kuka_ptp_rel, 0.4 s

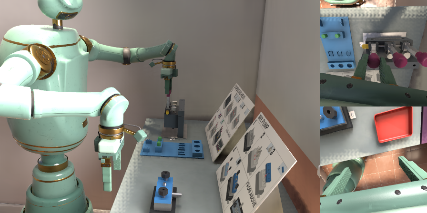R joints 37 85 -41 116 113 -101 60, 367 -436 955, 0 0 -100, 0 -100 0, 110. L joints 70 59 -56 102 125 -130 -110, 473 347 1015, 0 0 -100, 25 97 0, 26. Torso joints 349. Base. Camera 562 -1246 1404, -8 96 -28, 100 9 2

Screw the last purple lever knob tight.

R: PTP_REL {A1 -0.02, A2 0.04, A3 0.00, A4 0.03, A5 -0.01, A6 0.05, A7 -0.01}
L: PTP_REL {A1 -3.89, A2 -2.07, A3 5.81, A4 -0.34, A5 1.52, A6 -6.10, A7 -35.42}
L: GRIP(0.1)
